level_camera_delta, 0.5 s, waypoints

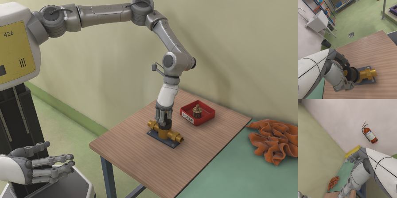R -257 535 577, 71 18 68, 70 -11 -71, 104, tips 9 -10 133, 25 112 135, 7 113 135, -11 113 131. L 39 750 1003, 7 98 21, 37 -22 90, 49, tips 13 -18 134, 25 -84 135, 7 -83 135, -11 -44 71. Base. Camera 1665, -2 55 83, 100 3 0

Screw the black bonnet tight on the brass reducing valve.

R500500500500500500500 L501499499498482499499t500499500i500501500m500501500r500500500
